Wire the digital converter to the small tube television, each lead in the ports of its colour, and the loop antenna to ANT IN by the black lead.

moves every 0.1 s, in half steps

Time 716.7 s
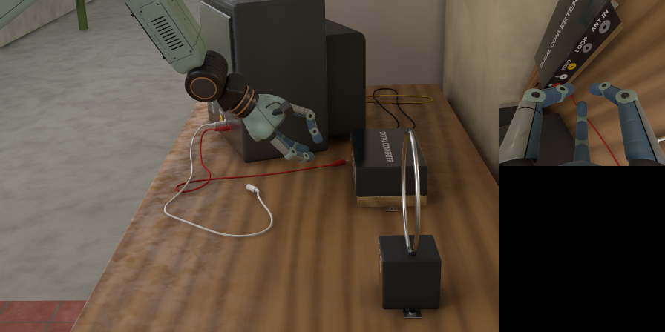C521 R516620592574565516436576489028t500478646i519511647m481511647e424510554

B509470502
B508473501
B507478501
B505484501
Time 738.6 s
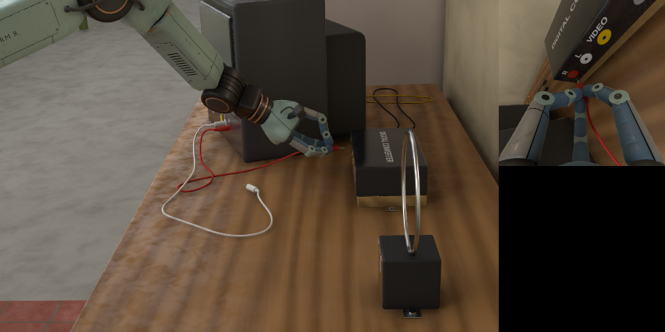C521 R525627616582556514445583491005t500493643i512503645m489503645e428534562

R498498499516506496500
R498496499521508495500
R498494499523510494500i490499495
R498496500521508495500
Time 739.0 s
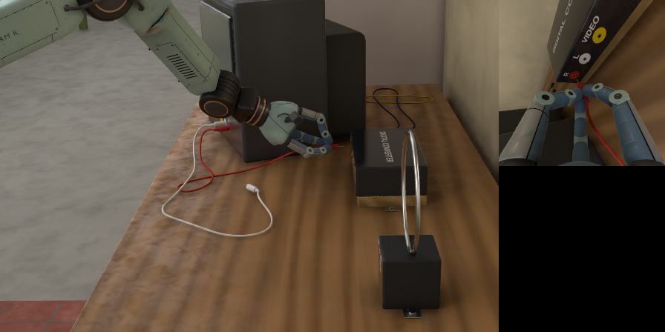C521 R525627616584551516447585506005t500493643i511503645m489503645e428533562

R498498500517506494500
hold
Rm510499495
R500498500
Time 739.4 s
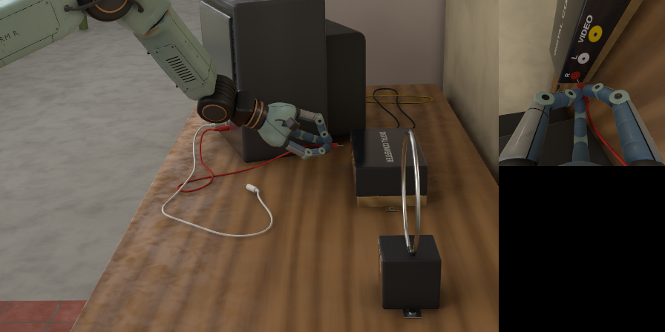C521 R525626616586548518450585514004t500493643i511503645m489503645e428533562

hold
hold
hold
R508500500500500502500
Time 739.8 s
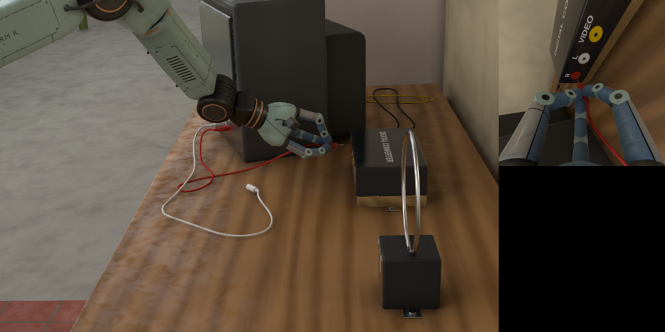C521 R525626616586548518449585513004t500493643i511503645m489503645e428533562

R516502500
R517504502
R511504504
R507504504t500501500
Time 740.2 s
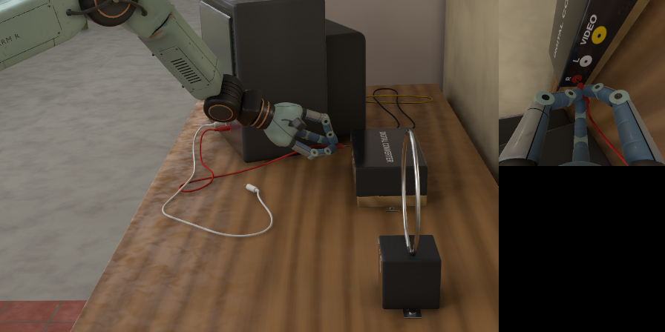C521 R528627616585549518449585514004t500493643i512503645m489503645e429535562

R507502504502502500500
R506502501512502499500
R505502497524500498500t500501499i489499495
R505500495530498497500
